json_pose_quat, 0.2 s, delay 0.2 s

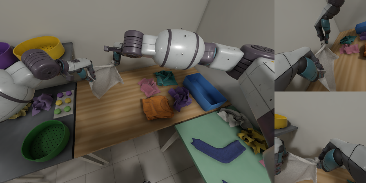R 703 51 306, 17 31 -94, 98 5 20, 0, tips 22 51 154, 30 68 156, 6 61 155. L 635 199 261, 17 -8 -98, -86 47 -19, 0, tips 21 -48 154, 30 -64 155, 5 -61 154. Base. Head -7 51. Camera 156 -9 695, 62 -8 -78, -12 -99 0
{"right": {"position": [0.703, 0.051, 0.306], "rotation": [0.042, -0.667, -0.723, -0.175], "gripper": 0.000, "thumb": [0.022, 0.051, 0.154], "index": [0.030, 0.068, 0.156], "middle": [0.006, 0.061, 0.155]}, "left": {"position": [0.635, 0.199, 0.261], "rotation": [0.052, -0.508, 0.856, -0.078], "gripper": 0.000, "thumb": [0.021, -0.048, 0.154], "index": [0.030, -0.064, 0.155], "middle": [0.005, -0.061, 0.154]}, "base": [0.000, 0.000, 0.000], "head": [-0.122, 0.894]}

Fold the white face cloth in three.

{"right": {"position": [0.704, 0.049, 0.306], "rotation": [0.042, -0.669, -0.722, -0.174], "thumb": [0.026, 0.088, 0.136], "index": [0.028, 0.042, 0.143], "middle": [0.007, 0.049, 0.148]}, "left": {"position": [0.635, 0.200, 0.260], "rotation": [0.052, -0.510, 0.855, -0.078], "thumb": [0.026, -0.084, 0.137], "index": [0.028, -0.037, 0.143], "middle": [0.007, -0.050, 0.148]}}
